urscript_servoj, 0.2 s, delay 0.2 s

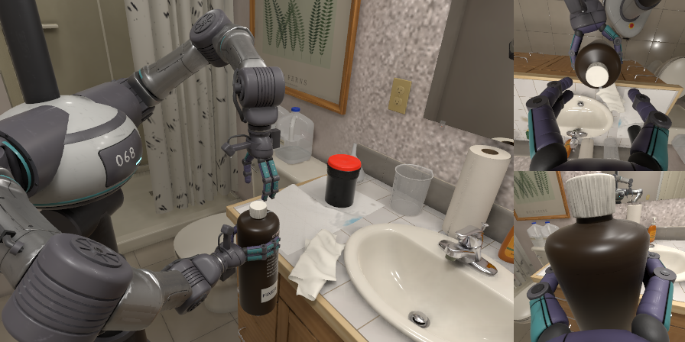R joints 86 28 47 108 106 -47 -118, 347 30 256, 47 88 0, 88 -47 0, 70, tips 0 -40 96, 8 41 97, -8 42 97. L joints 128 13 58 89 130 71 -167, 346 35 357, 0 -4 -100, -70 71 -3, 57, tips 0 36 96, 8 -32 97, -8 -32 97. Torso joints 460. Camera 456 -468 654, -19 87 -46, 97 22 1
servoj([1.4978, 0.4970, 0.8205, 1.8798, 1.8563, -0.8274, -2.0549]) # right
rq_move(39) # right
set_thumb([0.000, -0.040, 0.096]) # right
set_index([0.008, 0.041, 0.097]) # right
set_middle([-0.008, 0.042, 0.097]) # right
servoj([2.2294, 0.2334, 1.0194, 1.5561, 2.2663, 1.2460, -2.9075]) # left
rq_move(81) # left
set_thumb([0.000, 0.036, 0.096]) # left
set_index([0.008, -0.032, 0.097]) # left
set_middle([-0.008, -0.032, 0.097]) # left
set_torso([0.460])

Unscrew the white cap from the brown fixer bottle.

servoj([1.5017, 0.4991, 0.8208, 1.8851, 1.8592, -0.8265, -2.0580]) # right
rq_move(84) # right
set_thumb([0.000, 0.000, 0.089]) # right
set_index([0.008, 0.003, 0.092]) # right
set_middle([-0.008, 0.003, 0.092]) # right
servoj([2.2205, 0.1972, 1.0251, 1.5165, 2.2618, 1.2849, -2.9469]) # left
rq_move(101) # left
set_thumb([0.000, 0.035, 0.096]) # left
set_index([0.008, -0.031, 0.097]) # left
set_middle([-0.008, -0.031, 0.097]) # left
